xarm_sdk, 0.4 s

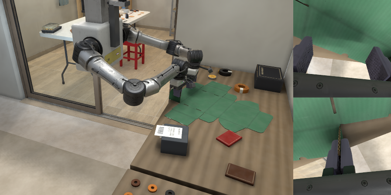R 526 -59 53, 0 1 -100, -30 -95 -1, 2. L 574 87 69, 0 0 -100, 0 -100 0, 94. Base. Camera 802 -1311 739, -30 82 -49, 93 36 3
right.set_servo_cartesian([526.2, -58.6, 53.0, -179.6, -0.1, -17.5])
right.set_gripper_position(21)
left.set_servo_cartesian([574.3, 87.5, 68.7, -179.9, -0.1, 0.0])
left.set_gripper_position(850)
base.move(0.0, 0.0, 0.0)

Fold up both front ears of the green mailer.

right.set_servo_cartesian([522.1, -64.7, 52.0, -179.9, 0.1, -16.0])
right.set_gripper_position(0)
left.set_servo_cartesian([567.4, 93.2, 85.5, -180.0, 0.0, 0.0])
left.set_gripper_position(633)
base.move(0.0, 0.2, 0.0)
